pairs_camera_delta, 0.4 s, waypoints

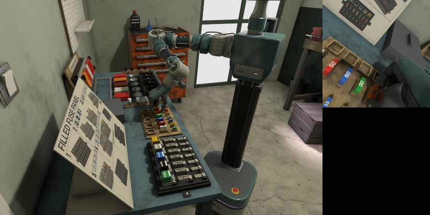R -19 16 981, -1 86 50, -97 10 -20, 12, tips 15 27 124, 15 65 125, 6 43 71, -9 40 63, -21 39 57. Camera 556, 0 -86 -51

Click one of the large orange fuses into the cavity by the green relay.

position x=+2 y=-25 z=-23 grip=-12 thumb thumb_x=+2 thumb_y=+23 thumb_z=-7 index index_x=+4 index_y=-20 index_z=-7 middle middle_x=+0 middle_y=+0 middle_z=-5 ring ring_x=+0 ring_y=+0 ring_z=-5 little little_x=+0 little_y=+1 little_z=-4
